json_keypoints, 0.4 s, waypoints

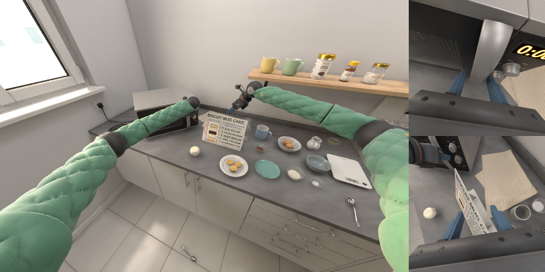R 969 -205 1155, 39 43 -82, 74 -67 0, 60. L 1081 100 1053, 59 25 -77, 39 -92 0, 46. Base. Head -1 38. Camera 156 -5 1591, 78 -2 -62, -2 -100 0
{"right": {"points": [922.6, -256.4, 1253.3, 939.3, -178.4, 1155.1, 998.6, -231.7, 1155.3]}, "left": {"points": [1010.9, 70.1, 1145.5, 1094.4, 70.0, 1053.3, 1068.5, 130.6, 1053.3]}, "base": [0.0, 0.0, 0.000], "head": [-0.023, 0.662]}

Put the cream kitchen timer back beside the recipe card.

{"right": {"points": [922.3, -256.3, 1253.4, 939.0, -178.4, 1155.3, 998.4, -231.6, 1155.4]}, "left": {"points": [935.3, 37.0, 1235.8, 1019.4, 37.4, 1144.0, 993.2, 98.0, 1144.0]}, "head": [-0.020, 0.661]}
